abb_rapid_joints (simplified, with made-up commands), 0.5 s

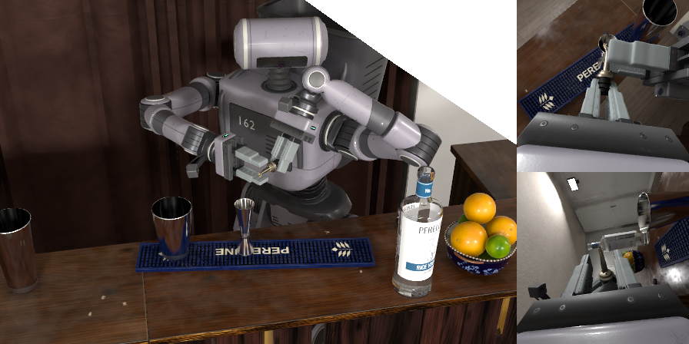R joints 100 -5 -82 64 -28 18 36, 470 263 199, 8 100 1, 0 1 -100, 37. L joints 134 58 -86 108 -79 98 46, 421 275 194, 57 -5 -82, -10 -100 -1, 15. Torso joints 368. Camera 1550 1139 1061, -66 -54 -53, -63 78 -1
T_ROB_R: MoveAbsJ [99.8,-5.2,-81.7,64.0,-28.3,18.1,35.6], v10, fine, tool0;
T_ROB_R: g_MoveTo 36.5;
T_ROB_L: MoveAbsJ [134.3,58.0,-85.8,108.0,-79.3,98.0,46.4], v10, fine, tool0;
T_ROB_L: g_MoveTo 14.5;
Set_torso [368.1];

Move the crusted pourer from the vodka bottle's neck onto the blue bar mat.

T_ROB_R: MoveAbsJ [100.0,-1.6,-82.1,68.2,-28.1,17.6,36.3], v40, fine, tool0;
T_ROB_R: g_MoveTo 38.0;
T_ROB_L: MoveAbsJ [134.2,58.4,-85.8,108.6,-79.4,98.0,47.0], v10, fine, tool0;
T_ROB_L: g_MoveTo 0.0;
